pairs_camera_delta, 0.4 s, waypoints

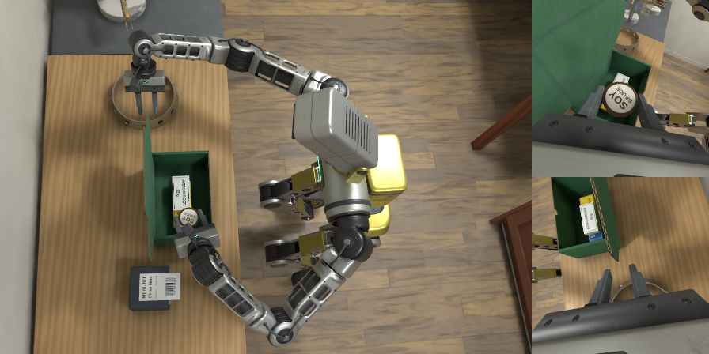R -348 -199 1580, -6 77 63, -99 4 -14, 31. L -211 112 1466, -33 -56 76, 94 -27 21, 56. Base. Camera 1650, 12 -32 -94

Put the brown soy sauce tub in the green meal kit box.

R: position x=+0 y=+0 z=+0 rotation rx=-0.1 ry=+0.0 rz=+0.0 | L: position x=-43 y=-94 z=+111 rotation rx=-1.5 ry=+4.2 rz=+12.7 grip=-2 | base forward=+0 left=+0 turn_left=+0.0
